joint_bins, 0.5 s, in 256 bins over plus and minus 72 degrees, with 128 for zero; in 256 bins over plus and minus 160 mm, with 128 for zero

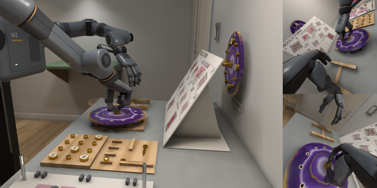R joints 105 64 -121 119 87 -17 14, 535 -77 37, 0 -2 -100, 49 87 -2, 9, tips 17 28 108, 25 61 109, 6 45 64, -14 43 56. L joints 67 87 -70 115 -89 43 -173, 506 157 102, 0 0 -100, -80 60 0, 82, tips 17 3 124, 28 -96 124, 6 -96 125, -17 -96 121. Torso joints 626. Base. Camera 765 -876 313, -17 95 -25, 98 18 0

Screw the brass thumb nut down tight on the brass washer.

108 136 143 137 64 104 206 0 128 128 128 128 128 128 128 128 128 128 128 128 128 129 128 128 129 128 128 218 128 128 128 128 128 128 128 128 128 128 128 128 126 128 128 128
